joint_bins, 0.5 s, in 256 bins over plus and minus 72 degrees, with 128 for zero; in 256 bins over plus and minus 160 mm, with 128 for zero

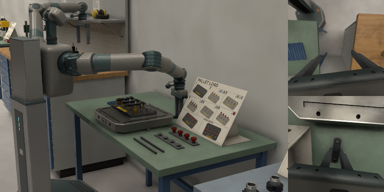R joints 102 56 -122 83 -80 68 -141, 636 -481 14, 0 0 -100, 26 96 0, 30. L joints -22 132 29 88 129 -92 18, 540 468 394, 0 0 -100, 0 100 0, 128. Torso joints 621. Base. Camera -980 -2135 703, 61 75 -24, 78 -63 0

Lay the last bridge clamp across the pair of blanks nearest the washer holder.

140 134 131 138 128 141 130 1 128 128 128 128 128 128 128 255 128 128 128 128
